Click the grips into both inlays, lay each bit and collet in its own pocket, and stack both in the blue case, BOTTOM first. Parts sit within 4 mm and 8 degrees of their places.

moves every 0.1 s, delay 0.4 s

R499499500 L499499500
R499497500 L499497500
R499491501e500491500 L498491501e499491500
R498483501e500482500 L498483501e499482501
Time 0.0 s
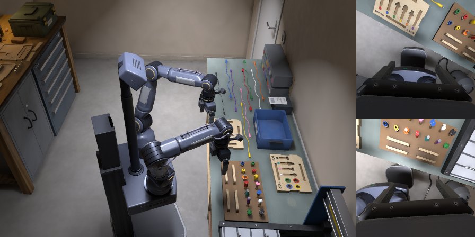C542 R546795500500600500533500406110e475744468 L536790576500600500533500406110e466738611

R498476501e500478500 L498476500e500478500
R498474500e500479500 L499474500e500479500
R499474500e500479500 L499474500e500479500
R499477500e500479500 L499478501e500479500
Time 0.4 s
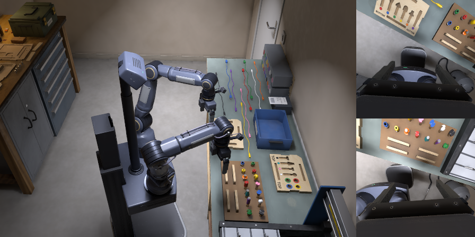C542 R546792500500600500533500406110e475743468 L536788576500600500533500406110e466737611

R498479501e500479500 L498479501e500479500
R498479501e500479500 L498479500e500479500
R498481500e500480500 L498482500e500480500
R499487500e499482500 L499488501e499481501
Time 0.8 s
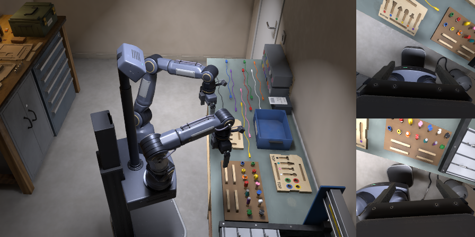C542 R546781500500600500533500406110e475733468 L536777576500600500533500406110e466728611

L499494501
hold
hold
hold
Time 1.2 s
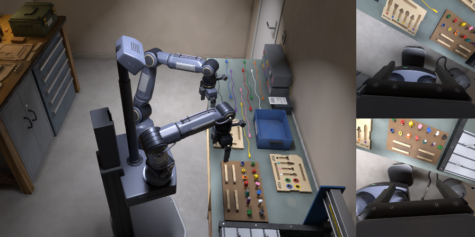C542 R546773500500600500533500406110e475724468 L536769576500600500533500406110e466719611

hold
B500500499
B501499493
B504497483
B506496472
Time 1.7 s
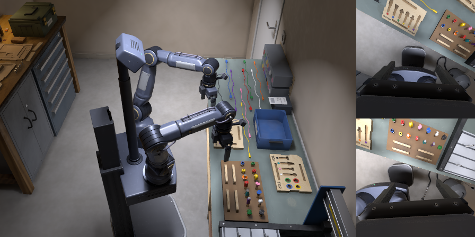C542 R546773500500600500533500406110e475721468 L536768576500600500533500406110e466716611

B508494463
B509492454
B511491445
B512490437
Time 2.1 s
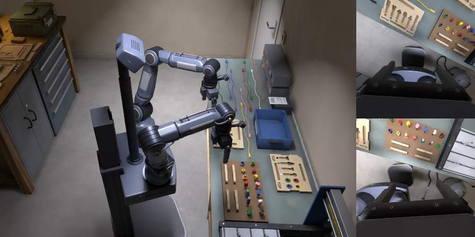C542 R545772496500600500530500405110e474721467 L538768573500600500529500404110e469716610

B514489432
B515488427
B515487422
B515487422
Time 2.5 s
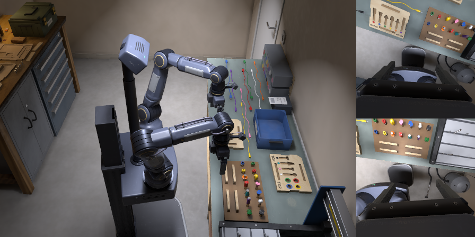C542 R541772479500600500515500401110e467721462 L546768556500600500515500401110e482716605

B515488423
B516487421
B515488425
B514488429
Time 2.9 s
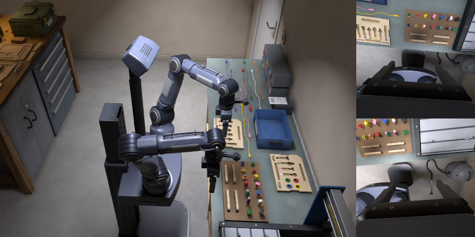C542 R531773456500600500493500400110e455721457 L553768530500600500492500400110e501716592

B513489434
B512490440
B511492446
B509493456
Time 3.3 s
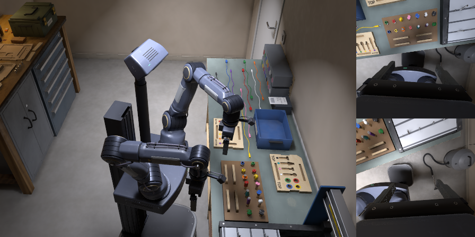C542 R515773436500600500470500405110e441721454 L554768502500600500469500405110e517716575

B507495466
B505496476
B503498486
hold
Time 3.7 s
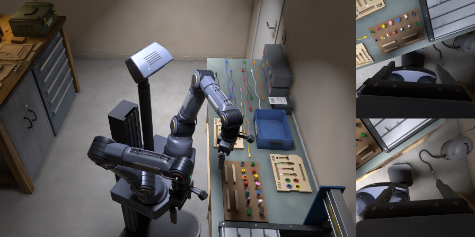C542 R500773423500600500453500412110e430721454 L550768482500600500453500412110e527716559

hold
L501505503500502500500 B500500500
L502512503500505500478
L504522505500510500500
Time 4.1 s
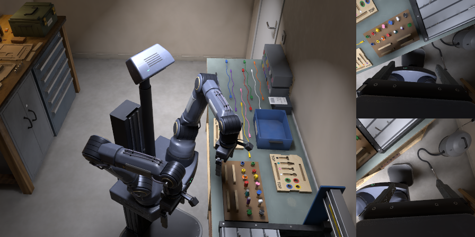C542 R494772419500600500448500415110e425721454 L548768475500600500447500415110e530716551

L505532508500515500460
L508545510499520500460
L510555511499523500460
L511561513500526500460
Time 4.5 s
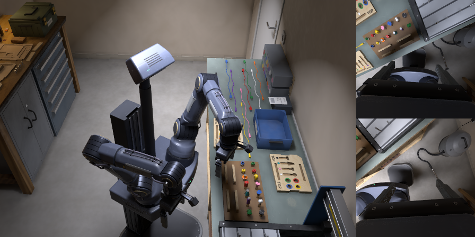C542 R495772419500600500448500415110e425721454 L548772475500600500443501418110e531716551

L511561512500527500460
L511562512500527500460
L511561513499526500465
L511558512499525500500
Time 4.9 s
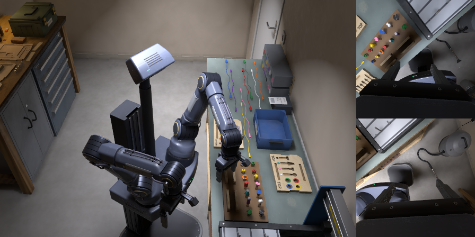C542 R495772419500600500448500415110e425721454 L552793479500600500420500439074e534717554

L510553511500523500500
L508544509500520500500
L505532507499514500500
L503523505499509500500
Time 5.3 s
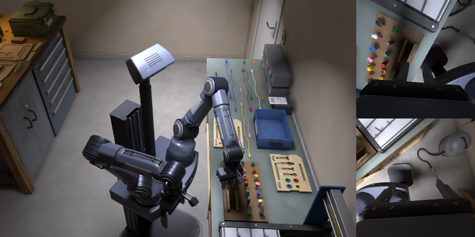C542 R495772419500600500448500415110e425721454 L557820484500600500403500476029e541720550

L502516503500505499500
L501509502
L499504501
hold
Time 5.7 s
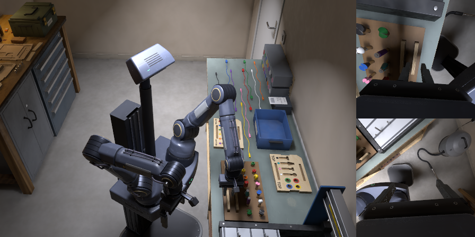C542 R495772419500600500448500415110e425721454 L561838488499600500400499502028e549725544

hold
L500499501
hold
hold
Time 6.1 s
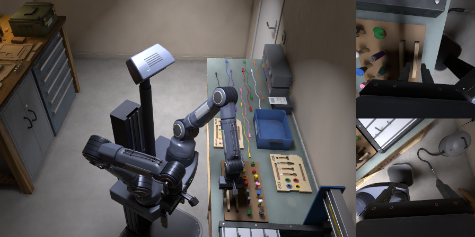C542 R495772419500600500448500415110e425721454 L561842488500600500400500505028e551727541

hold
hold
L499499502
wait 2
L500499501
hold
L500500501
L500506500
L500512500
L500515501
L500515502
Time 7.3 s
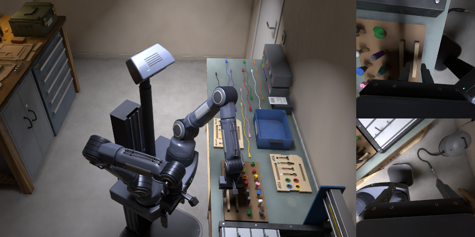C542 R495772419500600500448500415110e425721454 L561842488500600500400500505028e551727542

L500511501
L499506501499500500472
L499502501
hold
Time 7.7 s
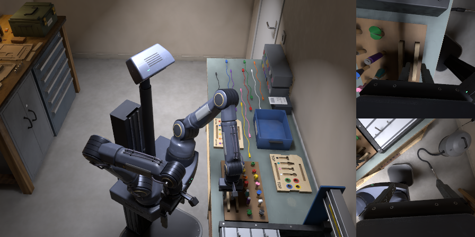C542 R495772419500600500448500415110e425721454 L561846488500600500400500505028e552729539

hold
hold
hold
hold
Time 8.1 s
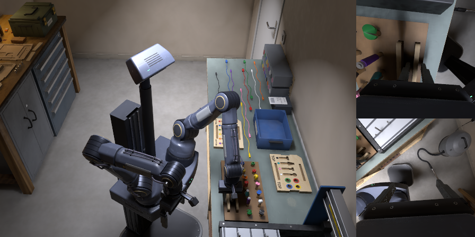C542 R495772419500600500448500415110e425721454 L561850488500600499400500505028e554730537

hold
L500496501
L500491501
L500482501
L500474501
L504469504
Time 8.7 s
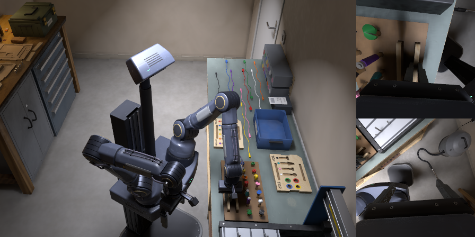C542 R495772419500600500448500415110e425721454 L561850488500600500400500505010e554730537

L510468508
L519472514
L529480520
L540489527
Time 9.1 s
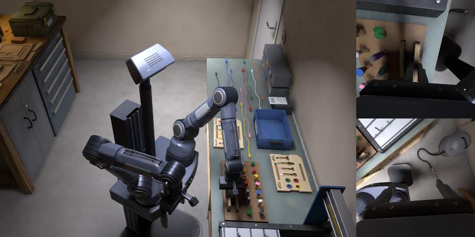C542 R495772419500600500448500415110e425721454 L561841488500600499400500505010e551727541

L548496532
L553499536
L553500537
L556500538
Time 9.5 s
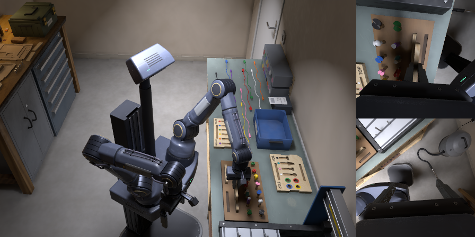C542 R495772419500600500448500415110e425721454 L572831495500600499400500505010e550724552

L555500537501500500500
L555500537
L554502536
L552506535
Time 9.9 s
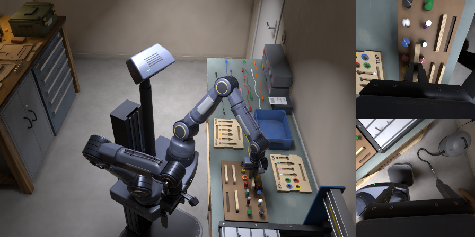C542 R495772419500600500448500415110e425721454 L595830510500600499400500505010e555726560

L547511532
L538517526
L527520519
L517519513
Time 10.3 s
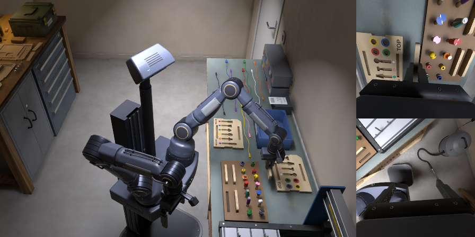C542 R495772419500600500448500415110e425721454 L619831526499600500400499505010e563732565

L509515507
L503510502
L500506500
hold
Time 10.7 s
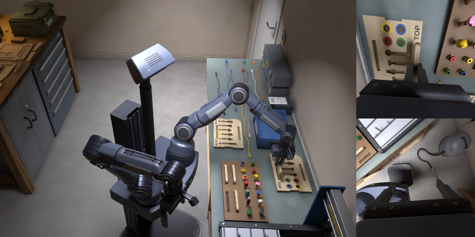C542 R495772419500600500448500415110e425721454 L634839537499600500400499505010e572741566

hold
hold
hold
hold
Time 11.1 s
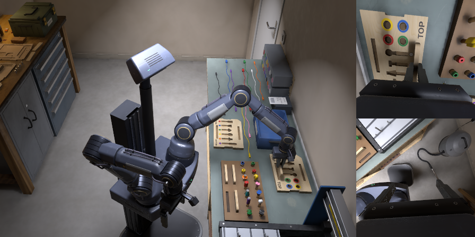C542 R495772419500600500448500415110e425721454 L636843538500600500400499505010e575744566

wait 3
L499499500
hold
hold
L498504502502501500500
L498509504504501499500
L499512503
L499511501501500500500
L499509501501500500500
L499505500
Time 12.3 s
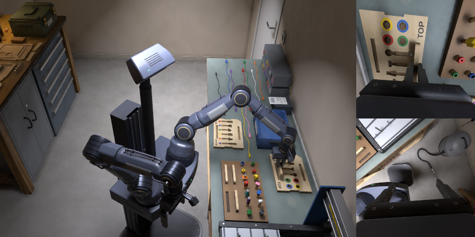C542 R495772419500600500448500415110e425721454 L635844538499600502400499506010e575745566

L498501499
L499500498498500500500
L499501499497500500500
L499503500496500500500
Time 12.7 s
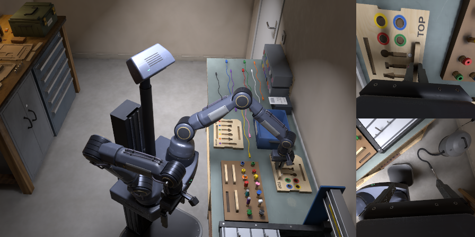C542 R495772419500600500448500415110e425721454 L635849539500600505400500506010e577747564

L499505500
L499507501498500500500
L499508501
L499511501
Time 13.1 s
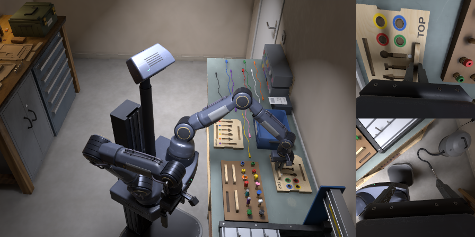C542 R495772419500600500448500415110e425721454 L635850538500600503400500506010e577747565

hold
hold
L499506501
L499502501
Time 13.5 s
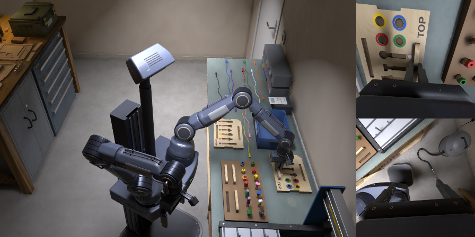C542 R494772419500600500448500415110e425721454 L635851538500600500400501506010e577748566

L499501500
hold
hold
L497500501
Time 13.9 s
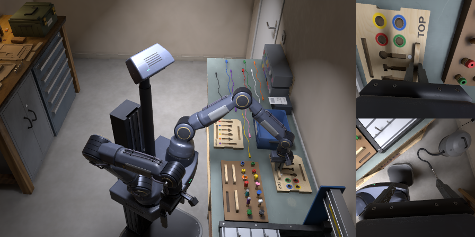C542 R494773419500600500448500415110e425721454 L635851538500600500400500506010e577748566

L494499501
L488499501
L483499501
L480499501
L480499502
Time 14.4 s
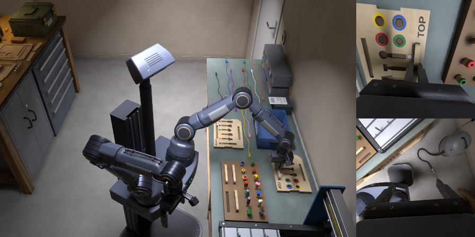C542 R495772419500600500448500415110e425721454 L635851538501600500400501506010e577747566

L483499502
L487499501
L493499500
hold
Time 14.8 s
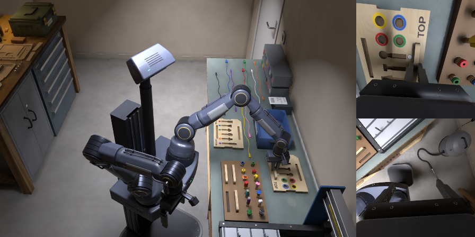C542 R495772419500600500448500415110e425721454 L629851538500600499400500506011e574744567

hold
L499499501
L499499501500500500514
hold
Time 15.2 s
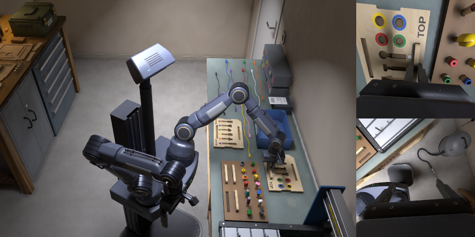C542 R495772419500600500448500415110e425721454 L624852539500600499400500506010e572741568

hold
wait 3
L499498500
L499495500
L499491500
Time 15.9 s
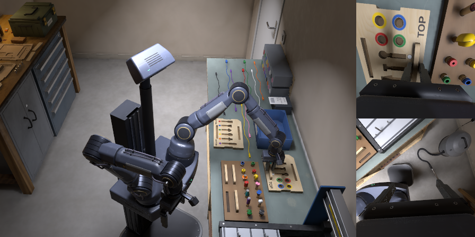C542 R495772419500600500448500415110e425721454 L624851539500600499400500506024e572741568

L500483500
L499476500500500500504
L495473497
L491474492
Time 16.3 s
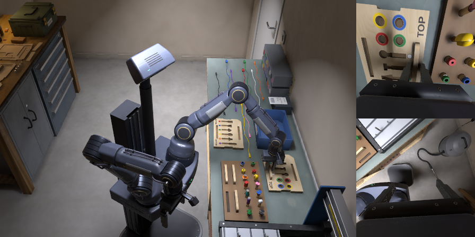C542 R495772419500600500448500415110e425721454 L624850539500600500400500506024e572741568

L483481484
L475488476
L465493468
L458496462
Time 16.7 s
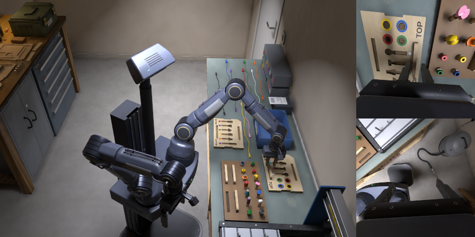C542 R495772419500600500448500415110e425721454 L623840538500600499400500506028e568737569

L453496457
L452496456
L452496455500500501500
L453497456
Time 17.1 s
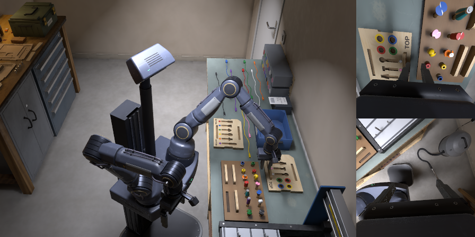C542 R495772419500600500448500415110e425721454 L611835526500600500400500506028e562731567

L455499458
L459501462
L467507470500500500500
L475512478
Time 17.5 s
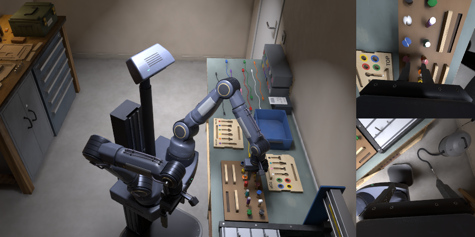C542 R495772419500600500448500415110e425721454 L591834506500600500400500506028e557727559

L484514486
L491513493
L497510498
L500505501
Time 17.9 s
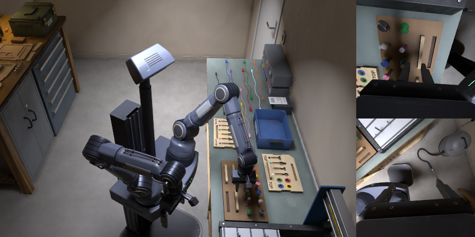C542 R495772419500600500448500415110e425721454 L575836491500600500400500506028e554727548

L500502502
hold
hold
hold
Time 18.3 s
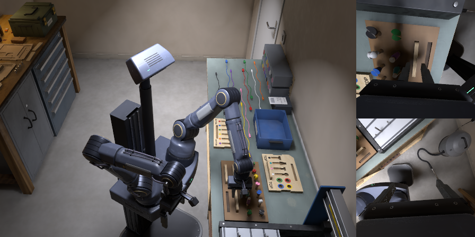C542 R495772419500600500448500415110e425721454 L571841487500600500400500506028e555729542

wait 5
L500506501
L500513501
L500517501
L500516501
L500512501
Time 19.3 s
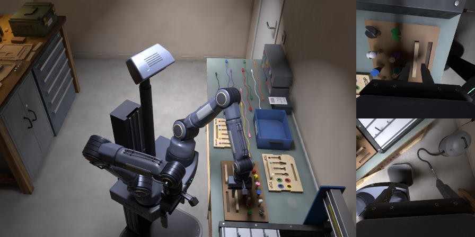C542 R495772419500600500448500415110e425721454 L571842488500600500400500506028e555729542

L500506501500500500472
L499502500
hold
L500499501
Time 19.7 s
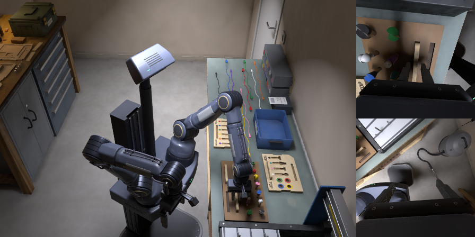C542 R495772419500600500448500415110e425721454 L572848488500600500400500506028e557732539

hold
hold
hold
hold
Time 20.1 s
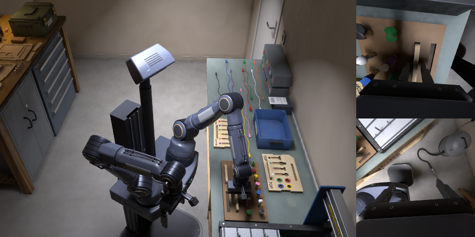C542 R495772419500600500448500415110e425721454 L572850488500600500400500506022e558733537

L499495501
L499490501
L499482501
L500474501
L504465503
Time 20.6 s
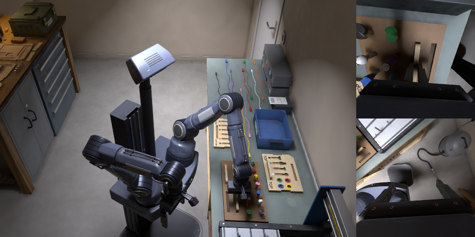C542 R495772419500600500448500415110e425721454 L572850488500600500400500506010e558733538

L510460506
L520462512
L529469518
L541478524
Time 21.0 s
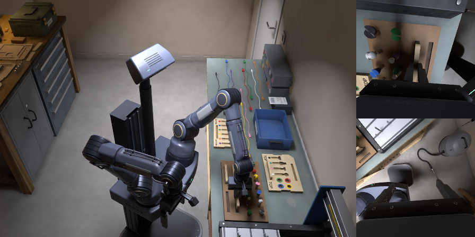C542 R495772419500600500448500415110e425721454 L572841488500600500400500506010e555730542

L549489528
L554501531
L555508532
L556512533
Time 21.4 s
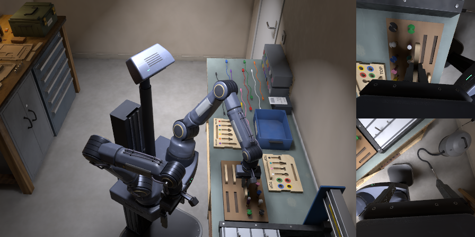C542 R495772419500600500448500415110e425721454 L582826494500600500400500506010e553725552

L557514534
L555515532
L556515532
L556515532
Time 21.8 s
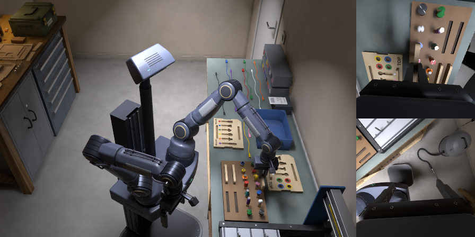C542 R495772419500600500448500415110e425721454 L606827507499600500400499506010e559729557

L556514532
L551513529
L546512526
L535509520
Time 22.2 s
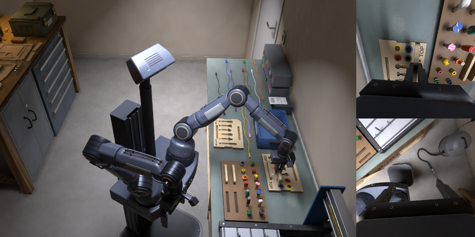C542 R495772419500600500448500415110e425721454 L631833521499600500400499506010e570739559

L525507515
L513506508
L507507504500500499500
L502505501
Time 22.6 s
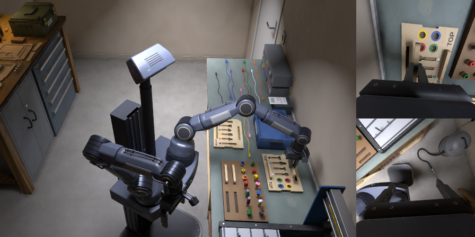C542 R495772419500600500448500415110e425721454 L653839534499600500400499506010e582755560

L500503500
hold
hold
hold
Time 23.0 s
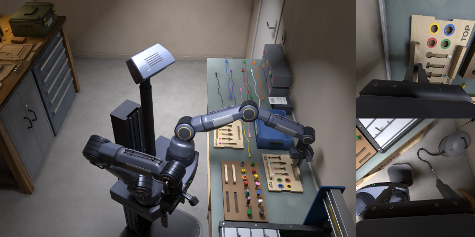C542 R495772419500600500448500415110e425721454 L658843537500600500400500506010e586763560

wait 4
L498499500
hold
hold
hold
L499504502502500500500
